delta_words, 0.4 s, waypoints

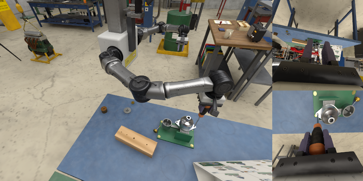R 331 508 395, 0 100 0, -99 0 14, 29. L 387 530 1084, -15 82 -56, 97 1 -25, 26. Base. Camera 787, -2 69 73, 100 2 0

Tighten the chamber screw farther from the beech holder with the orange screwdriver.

R right 1 up 1 away 2 ccw 56 close 29 L right 0 tipaway 0 B500500500
